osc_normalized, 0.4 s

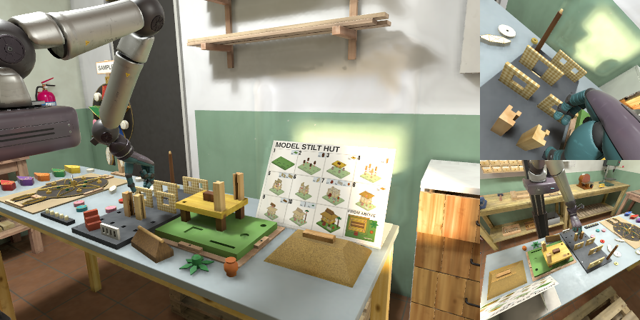R 476 159 120, 0 0 -100, 100 -2 0, 40, tips 14 19 124, 24 75 125, 6 74 125, -10 40 66, -22 39 59. Base. Camera -244 -718 455, 82 53 -23, 54 -84 -4

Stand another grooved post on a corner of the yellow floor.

[-0.004, 0.011, -0.221, 0.000, 0.000, 0.000, 0.16, 0.000, 0.000, 0.000, 0.000, 0.000, 0.000, 0.000, 0.000, 0.000, 0.000, 0.000, 0.000, 0.000, 0.000, 0.000, 0.000, 0.000, 0.000]
